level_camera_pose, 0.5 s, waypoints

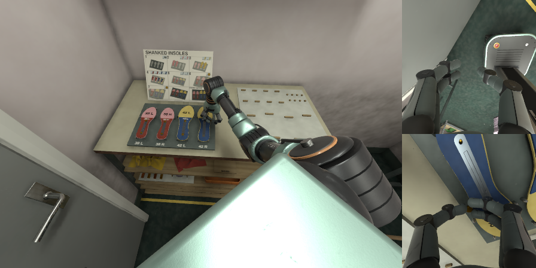R 55 630 576, 0 100 -1, -87 0 49, 3, tips 0 -12 130, 12 6 130, -12 11 131. L -326 738 -121, -9 99 -10, 86 12 49, 30, tips 0 24 145, 12 -23 147, -12 -23 147. Base. Head -36 52. Camera 1512, 0 79 61, 100 0 0
R514657394500600499413500549003t500500500i500500500m500500500 L418685220491599490586512549030t500500500i500500500m500500500 B500500500 E500500

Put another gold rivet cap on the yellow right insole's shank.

R505659396500600500408500540000t500502499i500501500m500496498 L419685220491599490586512549030
